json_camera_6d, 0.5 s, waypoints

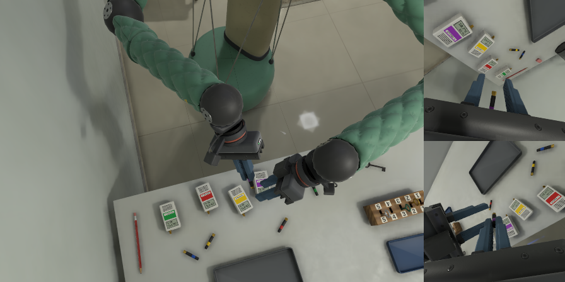R 88 83 719, 33 76 57, -88 3 47, 7. L 132 125 745, -58 41 70, -37 63 -68, 35. Camera 923, 0 -32 -95
{"right": {"position": [0.088, 0.083, 0.719], "rotation": [-0.342, 0.652, -0.676, -0.881, 0.027, 0.472], "gripper": 0.007}, "left": {"position": [0.132, 0.125, 0.745], "rotation": [0.724, 0.656, 0.213, -0.374, 0.633, -0.678], "gripper": 0.035}}

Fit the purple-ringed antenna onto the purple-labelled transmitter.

{"right": {"position": [0.058, 0.061, 0.689], "rotation": [-0.120, 0.625, -0.772, -0.937, 0.186, 0.296], "gripper": 0.000}, "left": {"position": [0.147, 0.118, 0.792], "rotation": [0.606, 0.716, -0.345, -0.744, 0.358, -0.564], "gripper": 0.059}}
